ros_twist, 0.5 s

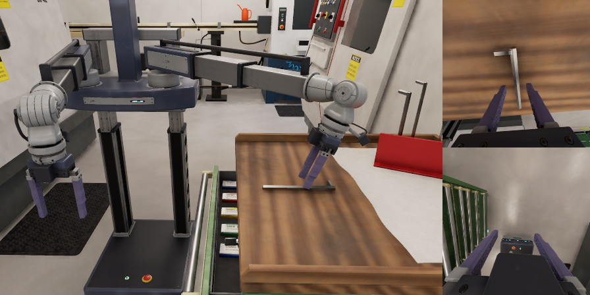R 784 66 1045, 0 0 -100, 0 -100 0, 80. L 642 643 1059, 0 -34 -94, 100 0 0, 44. Camera 1397 443 1472, -92 -2 -40, -2 100 0

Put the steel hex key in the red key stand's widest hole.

right_twist: {linear: {x: 0.001, y: -0.001, z: -0.017}, angular: {x: 0.00, y: 0.00, z: 0.00}}
right_gripper: {position: 0.080}
left_twist: {linear: {x: 0.001, y: 0.001, z: -0.017}, angular: {x: 0.00, y: 0.00, z: 0.00}}
left_gripper: {position: 0.044}
